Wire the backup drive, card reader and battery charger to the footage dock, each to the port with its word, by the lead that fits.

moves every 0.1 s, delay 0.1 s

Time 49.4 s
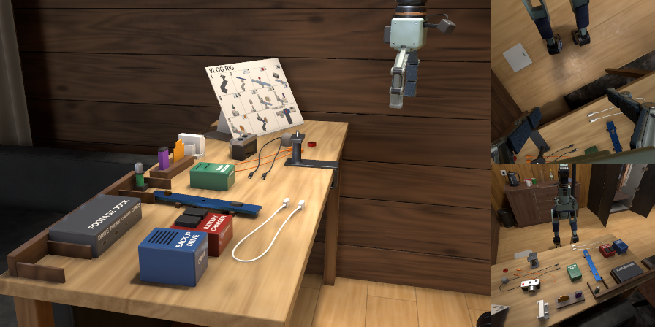C518 R588554538500600500455500411138e659455496

hold
B504500502
B513501506
B525503513
B537505519
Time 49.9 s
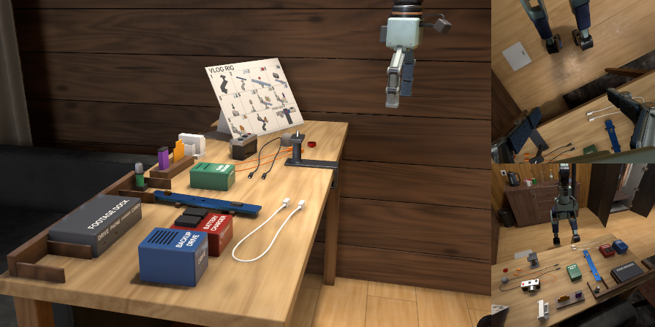C518 R584554539500600500456500410138e657455497

B547507524
B555508528
B560508531
B562508532
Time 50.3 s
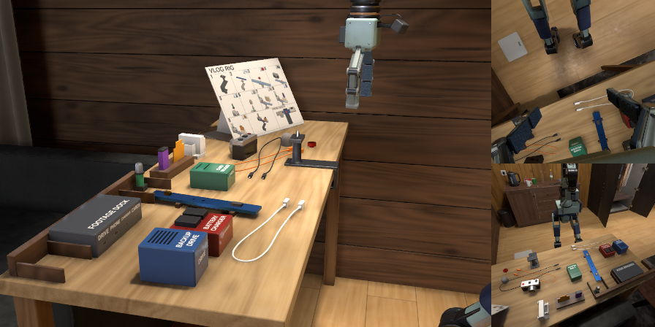C518 R560554538500600500463500407138e637455502

B562509531
B559508530
B553507527
B545506523
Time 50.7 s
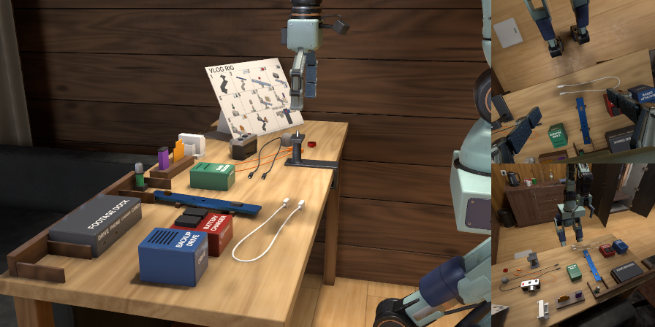C518 R529554535500600500472500404138e610455506

B534505518
B523503512
B511501506
hold
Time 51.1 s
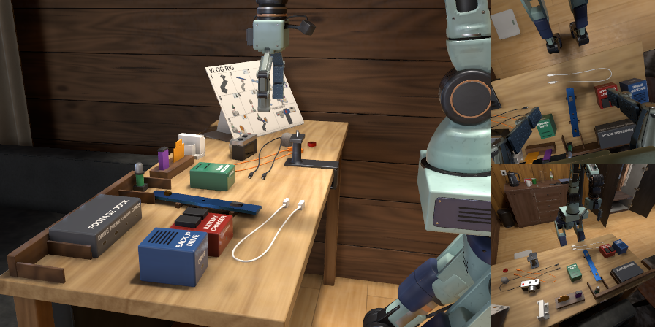C518 R514555532501600500477500403138e593455507

hold
hold
hold
hold
R500501500
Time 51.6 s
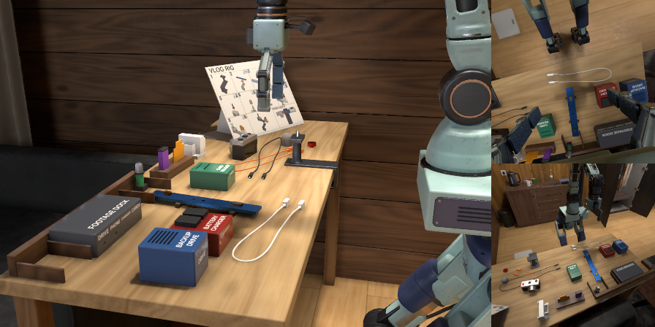C518 R514554532500600500477500403138e593455507

R500506500e500506500
R500514500e500515500
R500521500e500520500
R500526500e498521500
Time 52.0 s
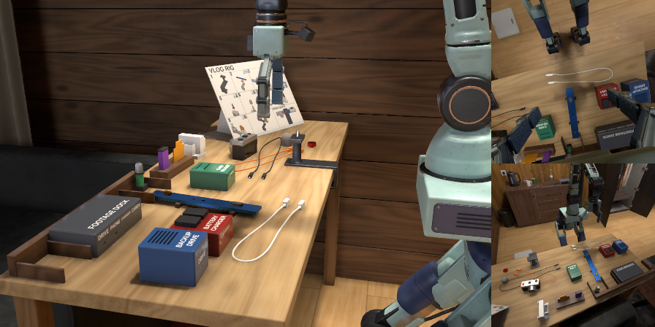C518 R514559532500600500477500403138e593458507

R500525500e499521500
R500520500e500521500
R500518500e501521500
R499515500e502520500
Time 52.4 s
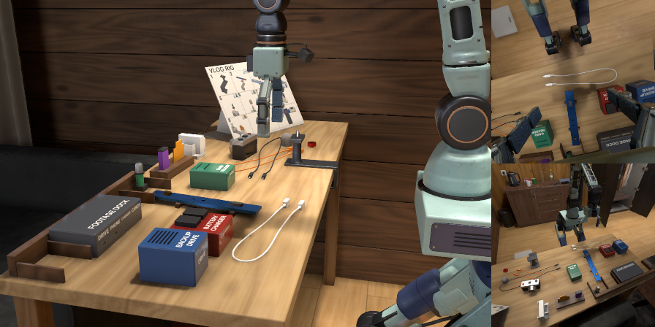C518 R514569532500600500477500403138e592468507

Re502512500
hold
R501500500
hold
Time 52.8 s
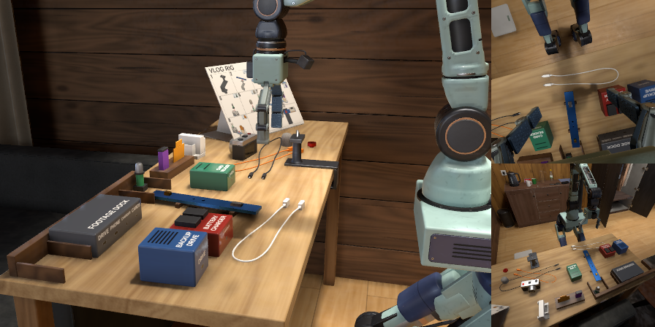C518 R514572532500600500477500403138e593473507

hold
R504513517495483500460
R507526533489466501460
R507535537486460499460
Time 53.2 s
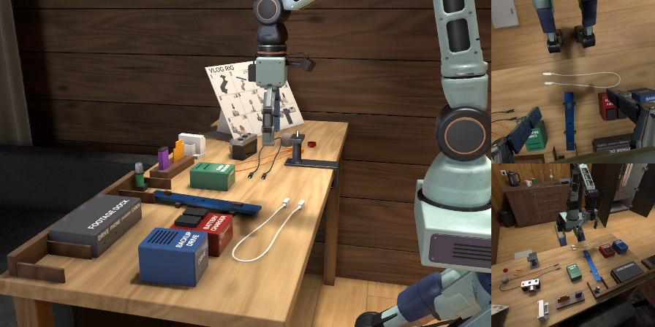C518 R515576537501600495495495400135e591473509

R505538530487459498460
R503541524488458496460
R503543522489458494460
R503541526490457492460
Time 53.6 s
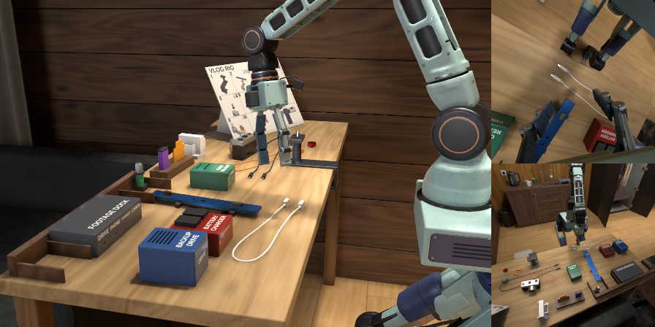C518 R517593550515596478553474419083e574481523

R505536531491459490470
R507529523495470493500
R508525513498482496500
R506516505500491498500
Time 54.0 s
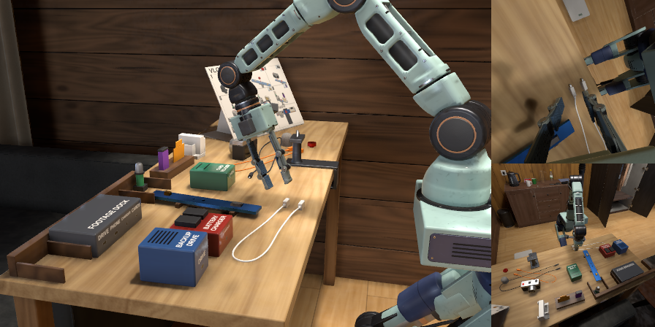C518 R519608560538591481581458460046e557496537

R503510503500495499500
R502504501
hold
hold
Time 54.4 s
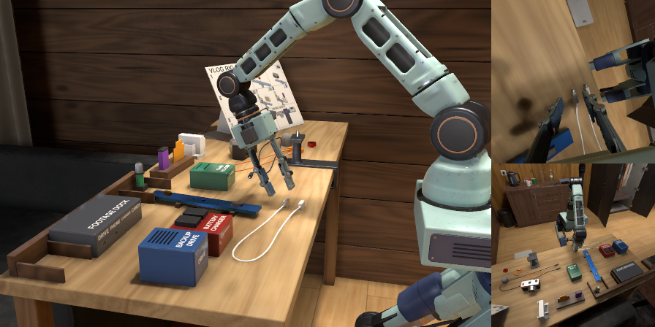C518 R520611562540590483583456465046e554499538

hold
hold
R500507495500499500473
R500513490
R500513490500499500500
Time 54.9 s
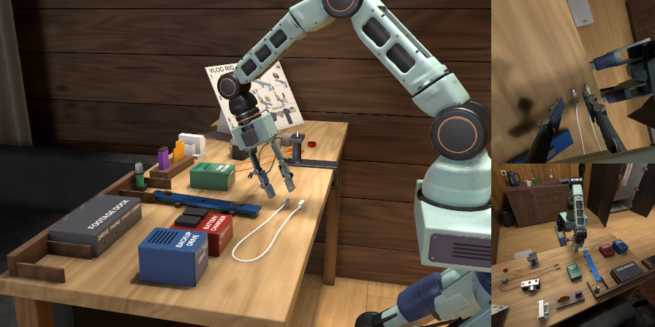C518 R520613560540590483583456466043e554499538

R501511493500499500500
R501509497
R500506499
R500506500
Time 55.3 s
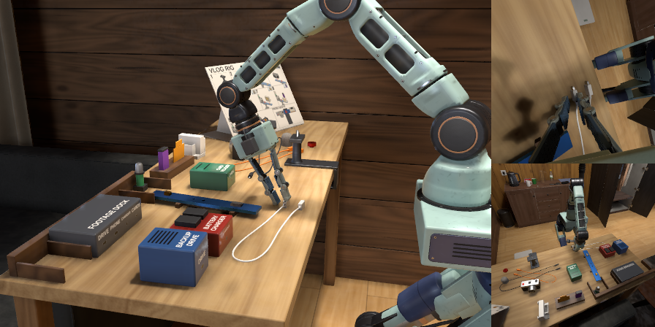C518 R521617558541590484583456467019e553500537

hold
hold
R503504499
R506502498
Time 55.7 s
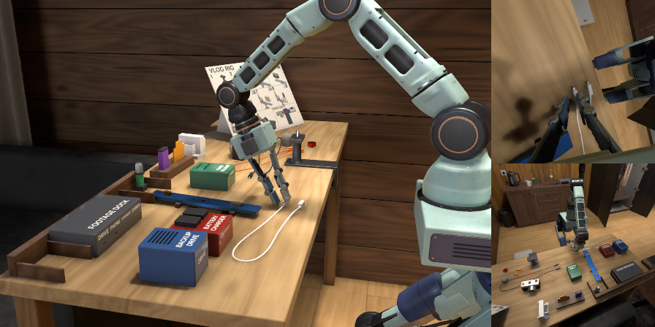C518 R521617558541590484583456467019e552500538

R508502498
R508503498
R506503499502500505500
R504503499504500510500
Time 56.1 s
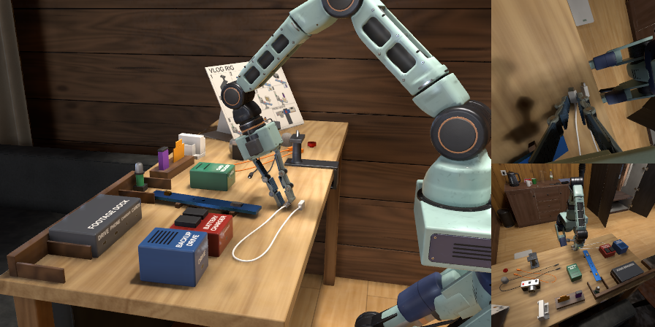C518 R524618556540590484584456467020e554499537

R503501499507499514500
R503501498510499516500
R503500497512499516500
R503500498513499514500
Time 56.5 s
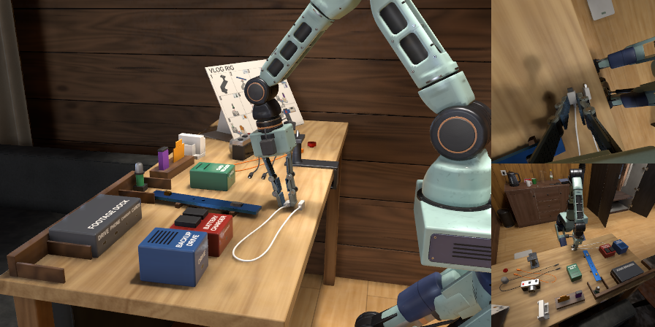C518 R525619556520598496591480464019e564489532

R502500498512499511500
R501500498509500508500
R500500499
hold
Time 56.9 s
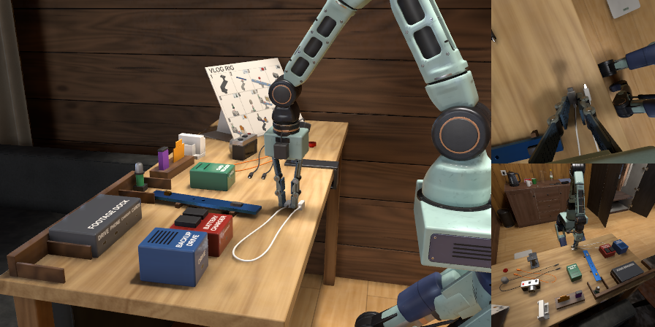C518 R526619555504599511593500463019e572482523

hold
hold
hold
R500503500500500500496
R500506500
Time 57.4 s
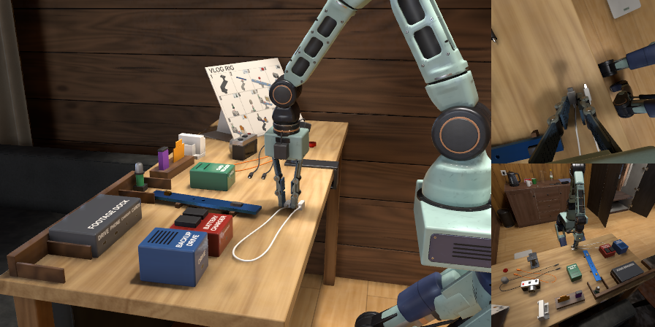C518 R526619555505599511593500463019e572482522

R501506500501500500497
R500506500
R500507500
hold
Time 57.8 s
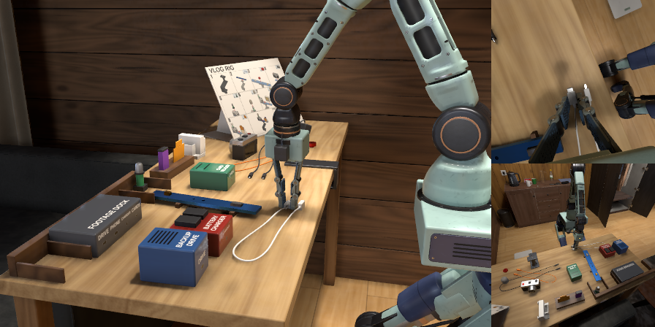C518 R526620555504599512593500463018e571482522

hold
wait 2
R500504500500500500491
R500502500500500500491
R500502500500500500491
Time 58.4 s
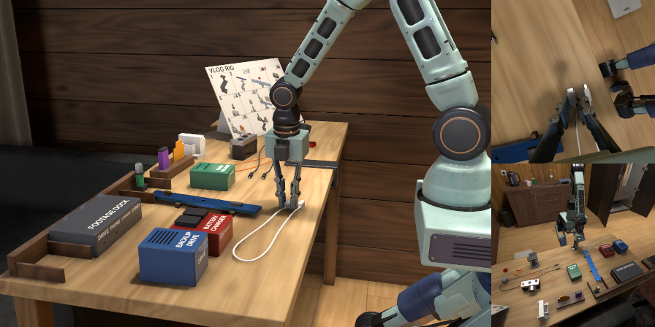C518 R526620555504599511593500463017e571482522

hold
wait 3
R499486498500497500500
R497468493500494500500
R493453483500485500500
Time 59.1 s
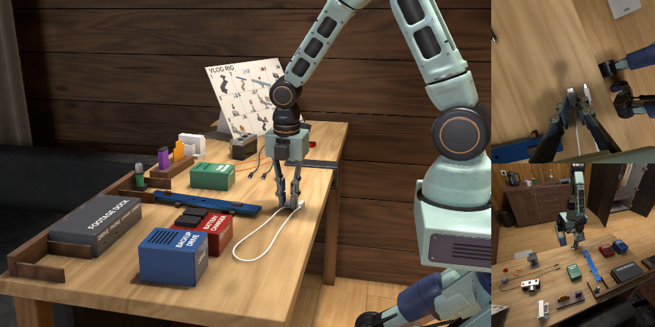C518 R526618555504599511594500465017e573481522

R489448473500477499500
R485452465500473499500
R483460459499472499500
R480474452499471499500
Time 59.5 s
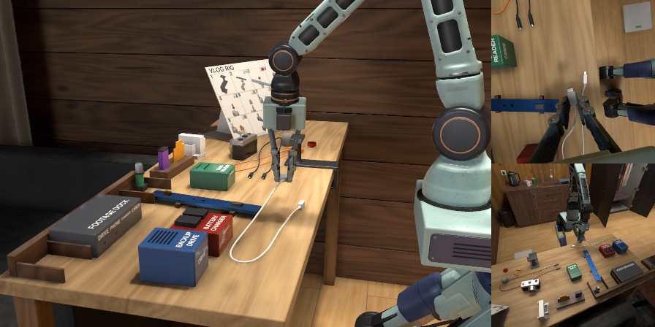C518 R522596544500599513600500494017e588474512

R477486445499471500500
R474495440499472500500
R473499438499472500500
R474501438499471500500
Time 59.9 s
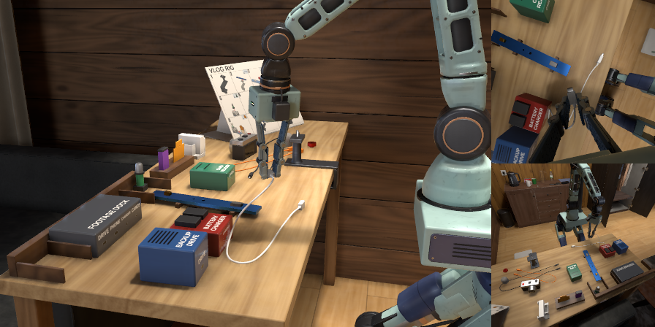C518 R512588520496599512593500537017e590474507

R474501437499471501500
R474503438499471501500
R475508440499471500500
R477520446499472500500
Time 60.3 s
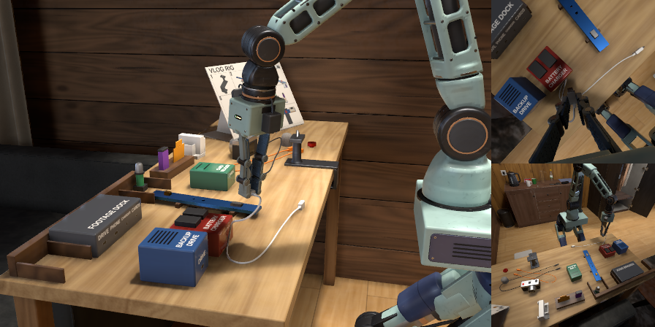C518 R502589493491599509568499573017e581476505

R480532453499473501500
R483541461499475501500
R488544471499479501500e466519492
R493538483499487501500
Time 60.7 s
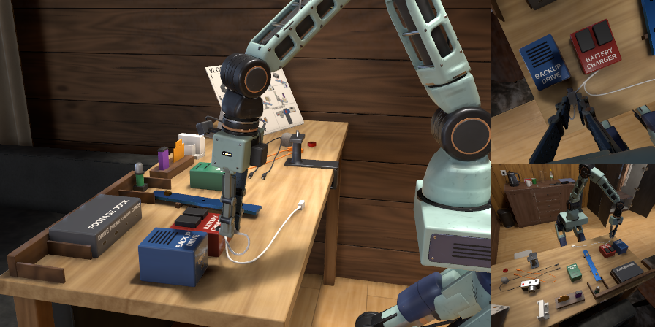C518 R493601471489599505533499594017e564483503

R498529494
R500519500500499501500
R500511501
R500505500
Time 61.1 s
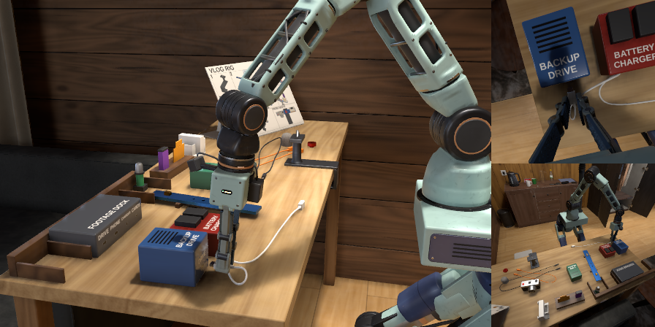C518 R491614467488599503521500598017e556488500

hold
hold
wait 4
R497500502
R494500503
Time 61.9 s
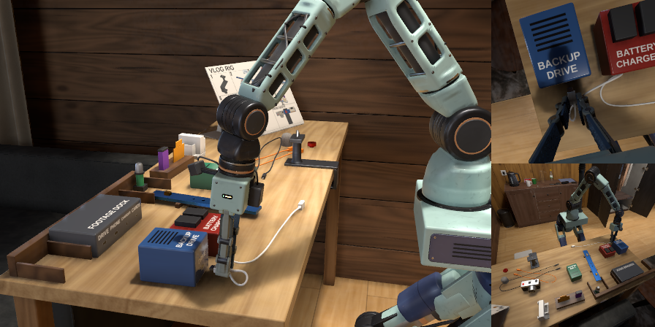C518 R491616467488599503521500598017e555489500

R494500502
R495499501
R496499501
R496500501
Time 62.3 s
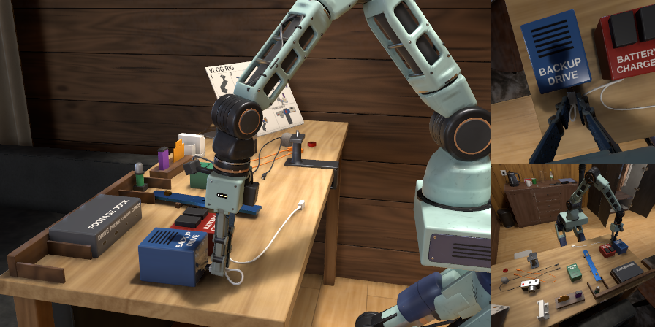C518 R489615467488599503521500598017e554490500

R495500501
R495500501
R497501501
R497501501
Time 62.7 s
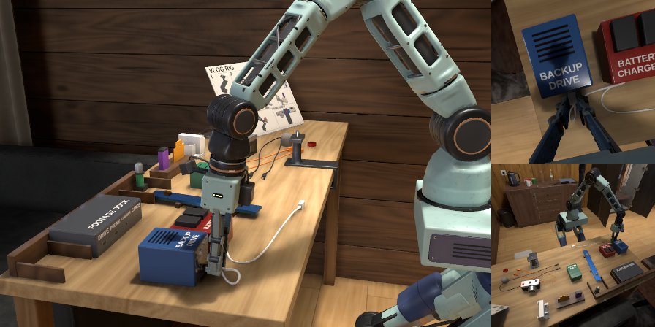C518 R487616468488599503521500598017e553491501

R497501501499500500500
R496502501499500499500
R495502502500500499500
R494503502
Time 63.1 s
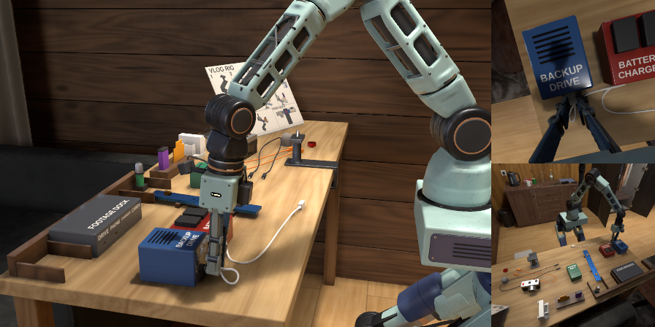C518 R487616468489599502521500598017e552491501

R493504502
R492504502500500499500
R491504503
R490504503499500499500
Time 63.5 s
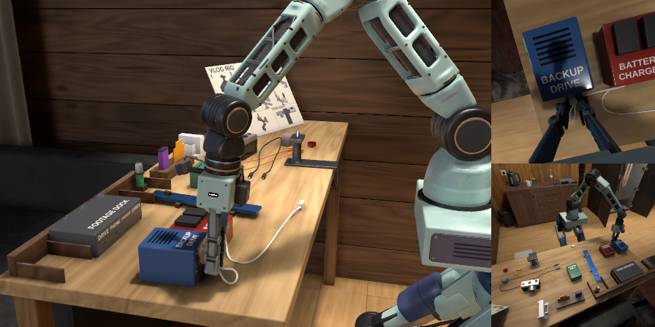C518 R486615468491600502521500598017e551492502

R491505503499500498500
R490505503499501498500
R490505503500501501500
R492505503501500504500
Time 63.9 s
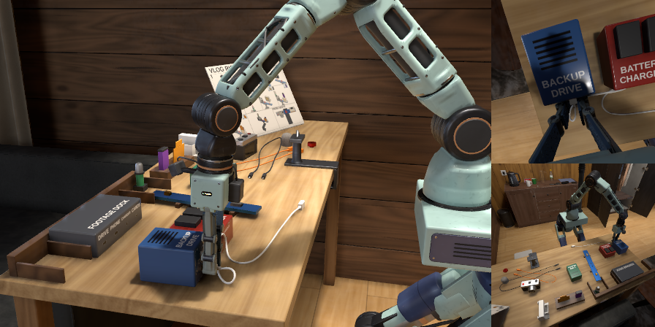C518 R485615468495600501521500598017e549494503

R496504502
R498502501500500501500
R499501501
R500501501
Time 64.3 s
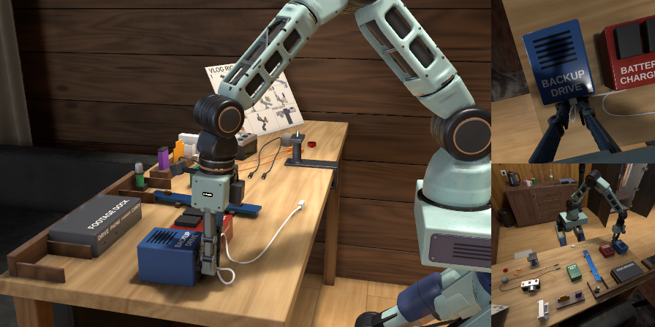C518 R484616468493600502521500598017e550493502

hold
R499500501
hold
hold
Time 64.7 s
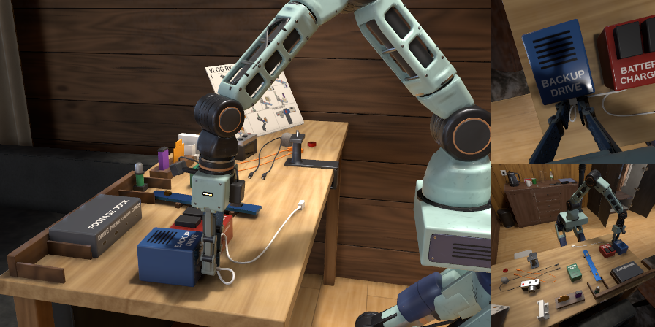C518 R485616468493600501521500598017e550493503

hold
R499500501500500500523
hold
hold
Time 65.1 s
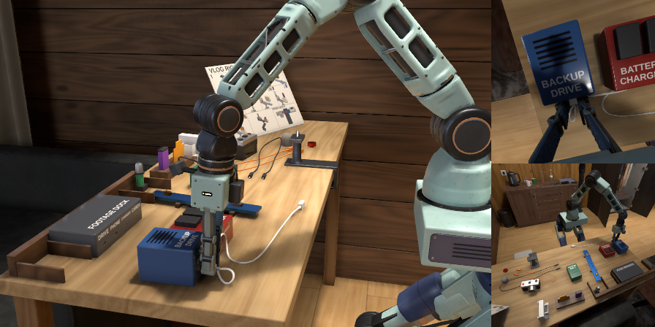C518 R484616468493600501521500598023e550493503

hold
hold
hold
R501497500
R501492500
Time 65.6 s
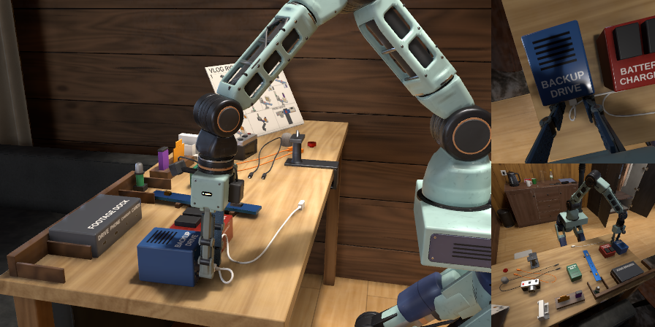C518 R484615468493600501521500598040e550493503

R504485499
R509478498
R510479497
R506487498
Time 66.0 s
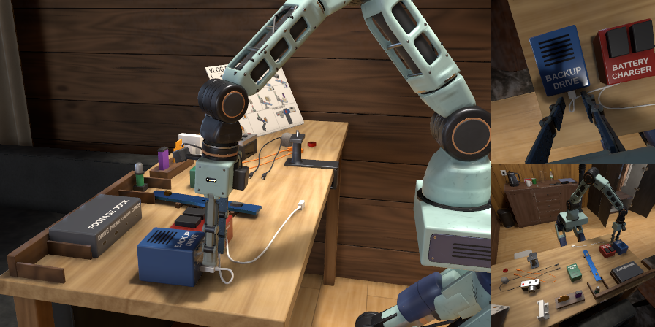C518 R487608468492600501521500598040e554490503

R502496499
R500499500
hold
hold
R500500500
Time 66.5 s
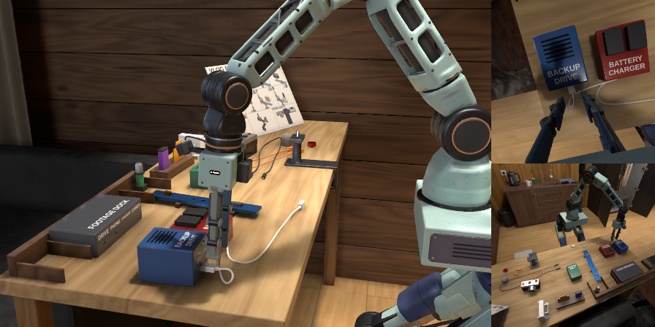C518 R488606468493600501521500598040e556488503

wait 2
R510488522503514499512
R521478544506527497500
R526480553507531495500
R526490555507532494500
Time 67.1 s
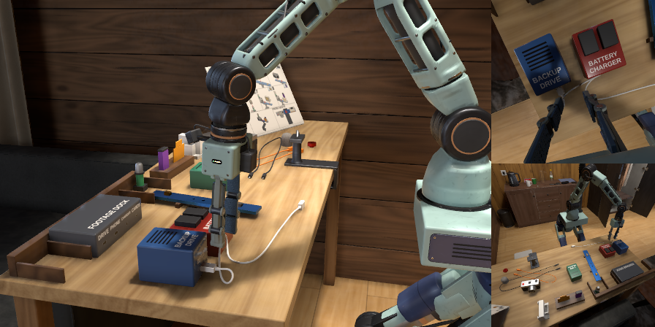C518 R492601477495600507540496591052e562484504

R526496557506532493500
R526499558505532492500
R526501558504532491500
R526501558503531492500
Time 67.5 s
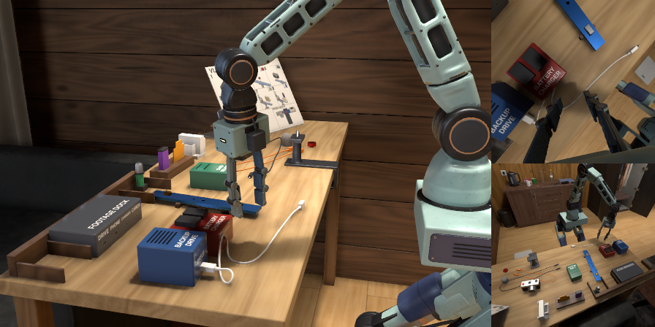C518 R503598502510598514577483561052e568481507

R526500558502531492500
R527501559502531491500
R526503559501531491500
R526505558499531491500
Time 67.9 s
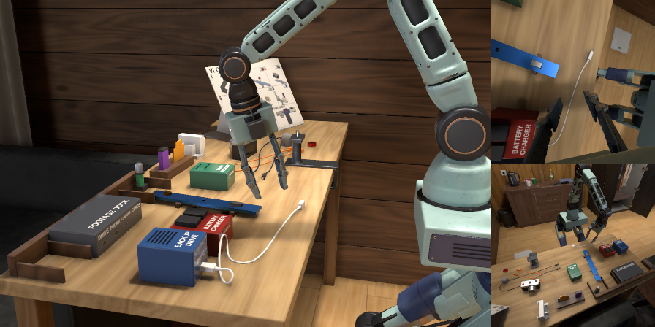C518 R514598528528596508594471518052e567483515

R526513557498532491500
R525521551498529492500
R520523534499520495500
R514521516500510498500
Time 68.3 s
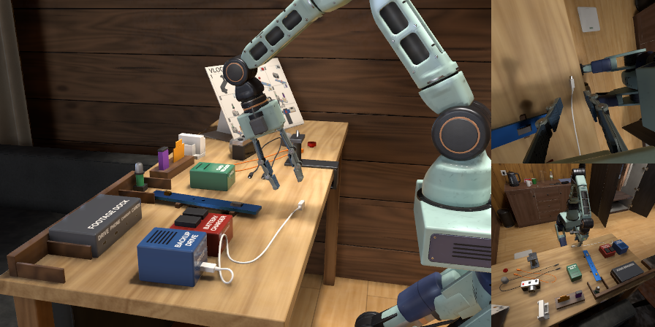C518 R525604553540591488587458475052e561490529

R508515505501505499500
R505509503
R502504502500501500500
hold
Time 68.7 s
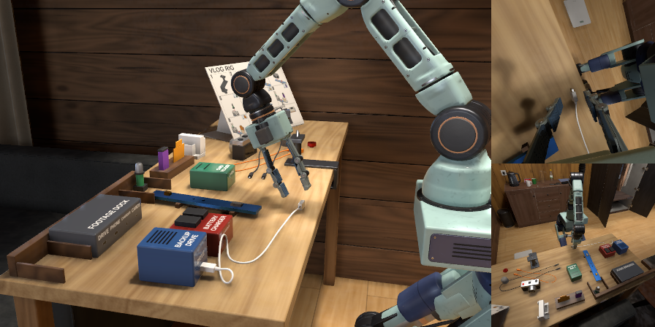C518 R530611558541590483583456465052e559493534

hold
hold
hold
R500506495500498500467
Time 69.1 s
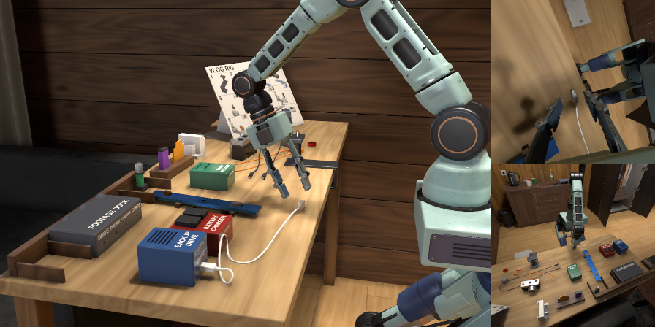C518 R530611558540590483583456465052e559493534

R500512491
R500512491500498500500
R500510494
R500508497e495503497
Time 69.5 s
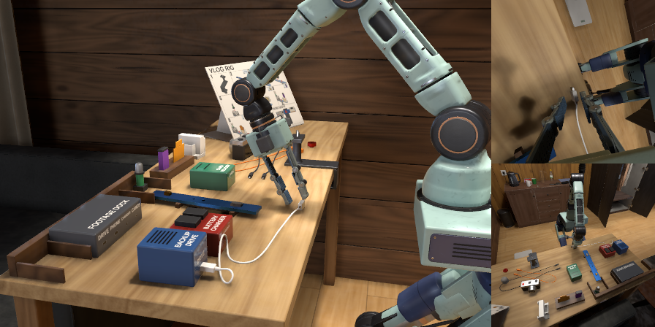C518 R530615555541590484584456467028e558494534

R499506499
R500503500
R500502500
hold
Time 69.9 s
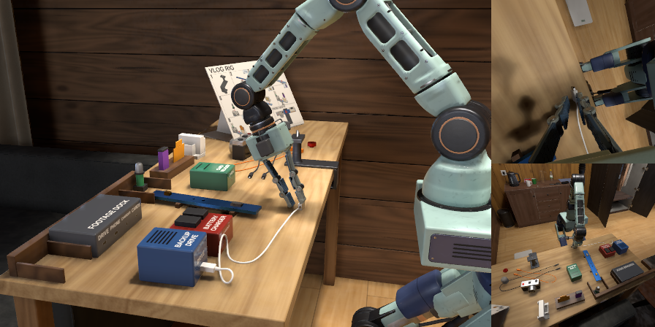C518 R530617554541590484584456467019e556495533

hold
R502502499
R505501498
R507502497
R507502497500500501500
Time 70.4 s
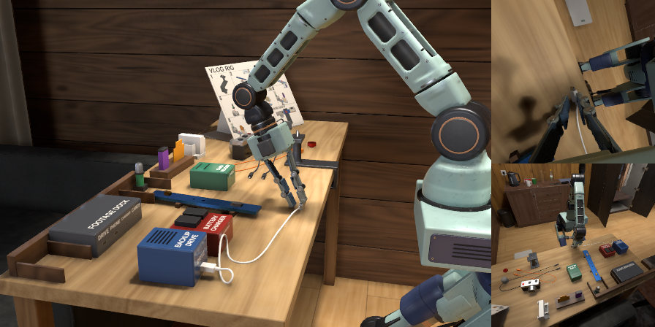C518 R531617554541590484584456467019e557494533

R506502498502500505500
R505503498504500509500
R503503499507499514500
R502502499510499517500
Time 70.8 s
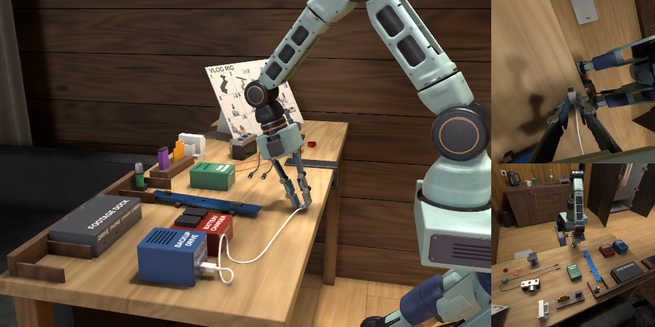C518 R533618553532594488587466466019e561490531

R503500498512499516500
R503500497513499514500
R501500497511499511500
R501500498508500507500
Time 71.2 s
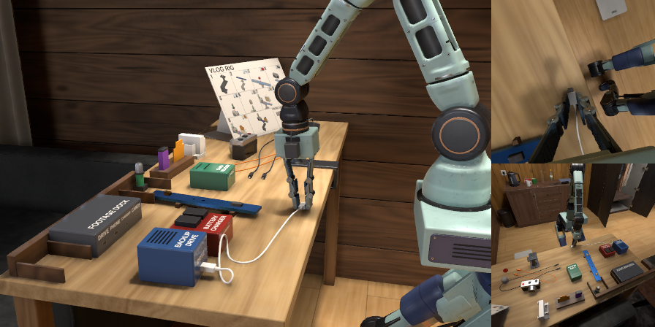C518 R535619552509599505593493464019e574481522

R501500500505500503500
R500500500
R500500500500500500500
hold
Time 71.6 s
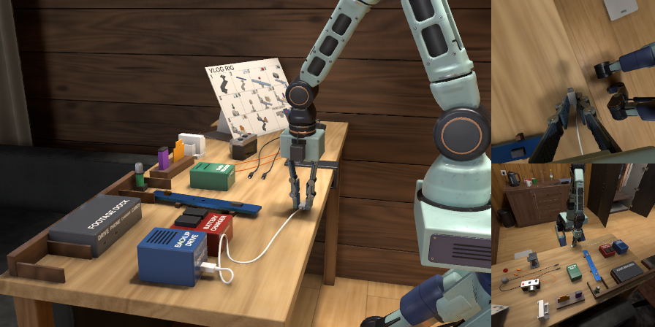C518 R535619552504599512593500464019e577479518

R500500500500500500496
R500503500
R501506500
R500507500
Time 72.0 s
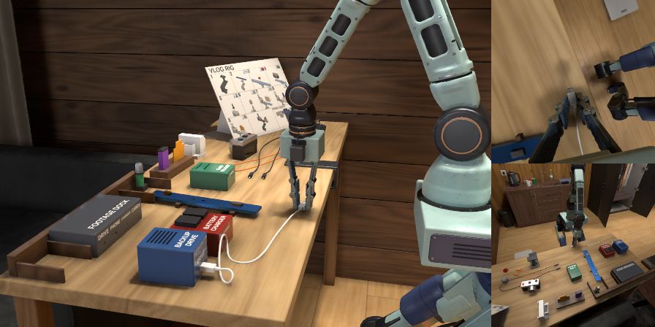C518 R535619552504599512593500464018e577479518

R500506500
hold
hold
R500503500500500500491
R500501500500500500491
